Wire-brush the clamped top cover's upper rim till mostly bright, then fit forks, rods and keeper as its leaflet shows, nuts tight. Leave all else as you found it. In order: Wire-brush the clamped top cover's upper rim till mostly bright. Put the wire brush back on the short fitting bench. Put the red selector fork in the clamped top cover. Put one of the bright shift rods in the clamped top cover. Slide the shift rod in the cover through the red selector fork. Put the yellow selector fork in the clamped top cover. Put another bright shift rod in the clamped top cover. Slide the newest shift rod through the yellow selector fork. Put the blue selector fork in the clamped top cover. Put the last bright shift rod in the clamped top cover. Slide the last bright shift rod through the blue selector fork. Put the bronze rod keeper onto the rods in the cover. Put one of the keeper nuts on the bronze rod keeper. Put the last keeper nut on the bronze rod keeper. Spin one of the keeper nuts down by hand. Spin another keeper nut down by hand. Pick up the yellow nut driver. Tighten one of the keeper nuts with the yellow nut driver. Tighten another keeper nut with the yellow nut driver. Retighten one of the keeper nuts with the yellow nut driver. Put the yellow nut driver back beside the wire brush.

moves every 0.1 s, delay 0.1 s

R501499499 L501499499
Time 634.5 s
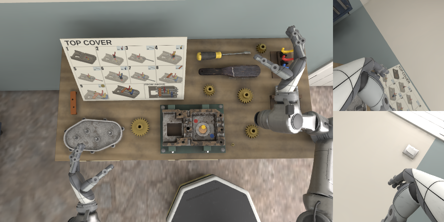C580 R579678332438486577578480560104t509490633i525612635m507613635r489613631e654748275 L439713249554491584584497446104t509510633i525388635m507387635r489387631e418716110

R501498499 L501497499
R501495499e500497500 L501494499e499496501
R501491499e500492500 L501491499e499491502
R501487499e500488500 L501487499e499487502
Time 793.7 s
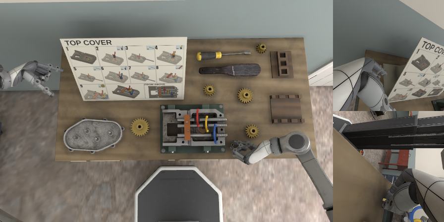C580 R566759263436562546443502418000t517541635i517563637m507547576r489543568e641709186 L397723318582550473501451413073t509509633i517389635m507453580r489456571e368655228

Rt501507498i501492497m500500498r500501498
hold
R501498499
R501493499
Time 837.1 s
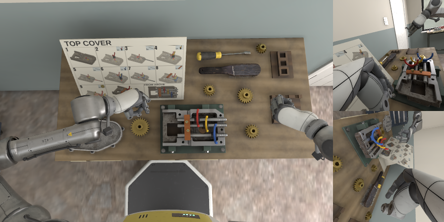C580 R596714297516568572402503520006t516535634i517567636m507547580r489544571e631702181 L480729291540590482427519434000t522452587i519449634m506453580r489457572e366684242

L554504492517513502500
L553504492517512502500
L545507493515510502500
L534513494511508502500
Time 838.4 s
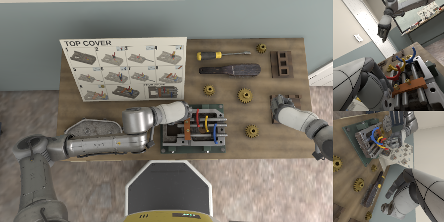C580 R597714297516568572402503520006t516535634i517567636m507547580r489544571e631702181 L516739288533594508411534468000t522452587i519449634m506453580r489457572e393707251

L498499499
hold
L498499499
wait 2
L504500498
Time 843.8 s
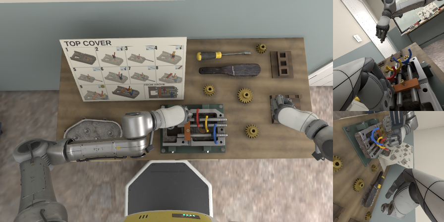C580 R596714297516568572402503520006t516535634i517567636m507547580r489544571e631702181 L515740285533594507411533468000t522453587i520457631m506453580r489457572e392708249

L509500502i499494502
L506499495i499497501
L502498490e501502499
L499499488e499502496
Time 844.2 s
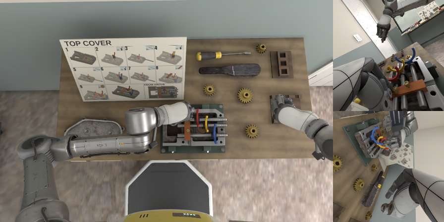C580 R597714297516568572402502520006t516535634i517567636m507547580r489544571e631702181 L518740287533594508411533468000t522453587i519449634m506453580r489457572e395709251

L498500487
L498500486
L498500486i501505498
L494499490i501506498
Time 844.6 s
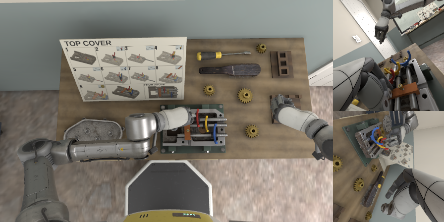C580 R597714297516568572402503520006t516535634i517567636m507547580r489544571e631702181 L518740282533594508411534468000t522452587i518444636m506453580r489457572e395710248

L490499497
L492499504i500499501
L497499508
L499499510i500498501
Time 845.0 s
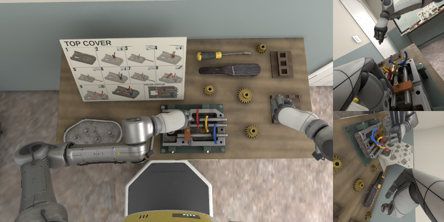C580 R596714297516568572402503520006t516535634i517567636m507547580r489544571e631702181 L515740281533594508411534468000t522453587i519451634m506453580r489457572e392710247

L500499511i499495502
L500500513i498492503
L501500513
L505499509i498490504
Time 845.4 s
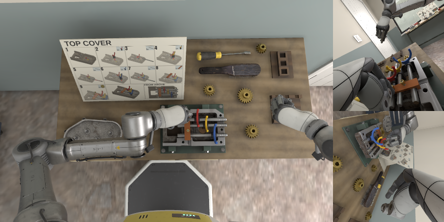C580 R596714297516568572402503520006t516535634i517567636m507547580r489544571e631702181 L515740285533594508411533469000t522453587i520457631m506453580r489457572e392707250

L509500501i499494502
L507499494i500499500
L502499490
L498499488
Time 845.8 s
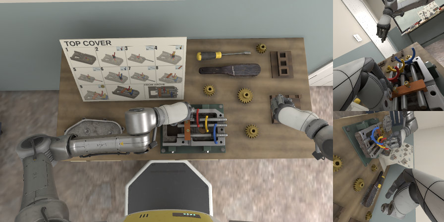C580 R597714297516568572402502520006t516535634i517567636m507547580r489544571e631702181 L518740287533594508411533468000t522452587i518447635m506453580r489457572e395708251

L498500487i500498501
L499500486i500498501
L498499487i500501500
L494499491i500505499
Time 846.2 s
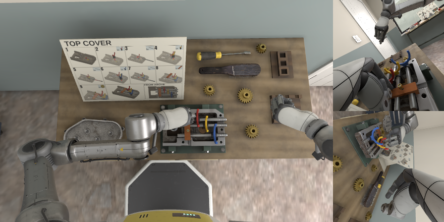C580 R597714297516568572402503520006t516535634i517567636m507547580r489544571e631702181 L518740282533594508411534468000t522452587i518443636m506453580r489457572e395710248

L491499497i501505498
L493499503
L496499508i500501500
L499499510
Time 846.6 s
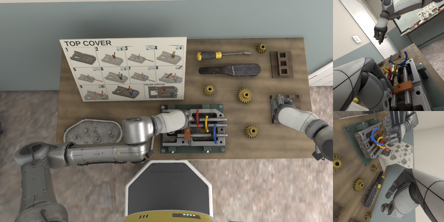C580 R596714297516568572402503520006t516535634i517567636m507547580r489544571e631702181 L515740281533594508411534468000t522452587i519448634m506453580r489457572e392710246

L499499513i499497501
L498499516
L499499515i498491503
L501499510i498489504
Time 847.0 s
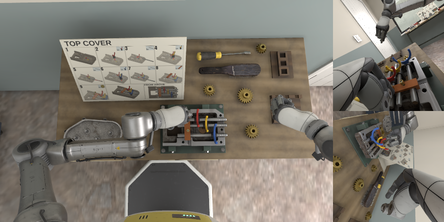C580 R596714297516568572402503520006t516535634i517567636m507547580r489544571e631702181 L515740285533594508411533469000t522454587i520456632m506453580r489457572e392707249

Li499497501
Li500498501
Li500501500
hold
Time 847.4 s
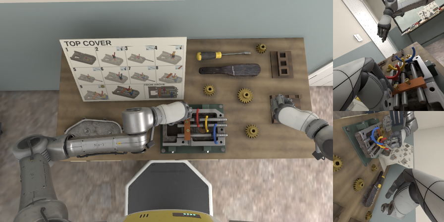C580 R597714297516568572402502520006t516535634i517567636m507547580r489544571e631702181 L516740287533594508411533469000t522452587i518448635m506453580r489457572e392707251

hold
hold
L500500499
hold
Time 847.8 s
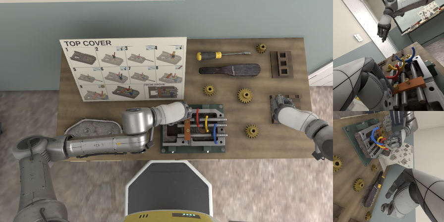C580 R597714297516568572402503520006t516535634i517567636m507547580r489544571e631702181 L515740287533594508411533468000t522452587i519448634m506453580r489457572e392707251

L499500499
hold
hold
L504499499
L508498498
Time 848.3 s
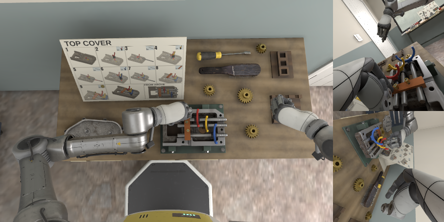C580 R597714297516568572402503520006t516535634i517567636m507547580r489544571e631702181 L515740287533594508411533468000t522452587i519448634m506453580r489457572e393707251

L506498495
L502499491
L499499488
L498499487
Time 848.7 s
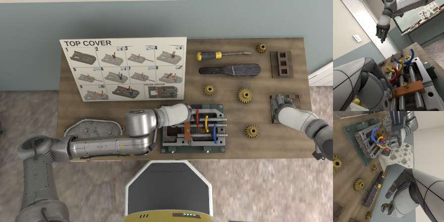C580 R597714297516568572402502520006t516535634i517567636m507547580r489544571e631702181 L518740285533594508411533468000t522452587i518447635m506453580r489457572e395708251

L499500485i500502499
L498500486i501503499
L494499490i501507498
L491499497
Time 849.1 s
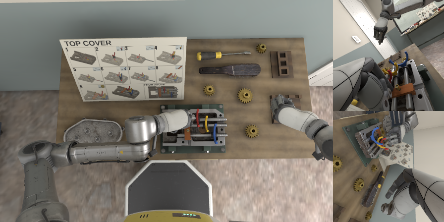C580 R597714297516568572402502520006t516535634i517567636m507547580r489544571e631702181 L517740280533594508411533468000t522452587i518446635m506453580r489457572e394711247

L492499504i500502500
L496499508i500499500
L499499510
L500500512i500498501
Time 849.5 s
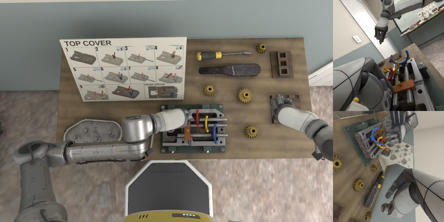C580 R596714297516568572402503520006t516535634i517567636m507547580r489544571e631702181 L515740282533594508411534469000t522453587i519453633m506453580r489457572e392709247

L500499513
L501499513i499495502
L506499509i498493503
L509500502i498493502
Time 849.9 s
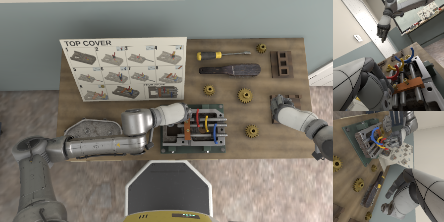C580 R596714297516568572402503520006t516535634i517567636m507547580r489544571e631702181 L515740287533594508411534469000t522453587i519451634m506453580r489457572e392707251

L506499494i499497501
L502499490i500498501
L499499488i500499500
L498500487
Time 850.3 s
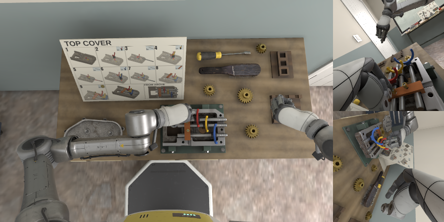C580 R597714297516568572402503520006t516535634i517567636m507547580r489544571e631702181 L518740285533594508411534469000t522452587i518447635m506453580r489457572e395709251

L498500486i500502499
L498499487
L494499491i501505499
L491499497i501506498
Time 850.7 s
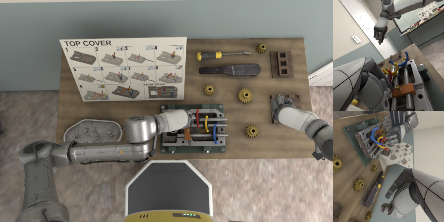C580 R597714297516568572402502520006t516535634i517567636m507547580r489544571e631702181 L518740280533594508411534468000t522452587i518446635m506453580r489457572e395711247

L492499503i500503499
L496499507i500499500
L499499510i500499501
L500499512i500499501
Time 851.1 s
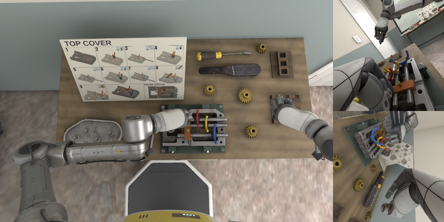C580 R596714297516568572402503520006t516535634i517567636m507547580r489544571e631702181 L515740282533594508411534469000t522452587i520453632m506453580r489457572e392709247

L500500513
L501500513i499494502
L505499509i498489504
L509499502i498492503
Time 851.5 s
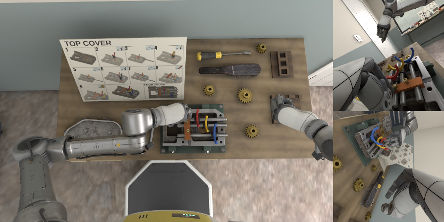C580 R596714297516568572402503520006t516535634i517567636m507547580r489544571e631702181 L515740287533594508411534469000t522453587i519452633m506453580r489457572e392707250

L506499494i499497501
L502499490
L499499488
L498499487
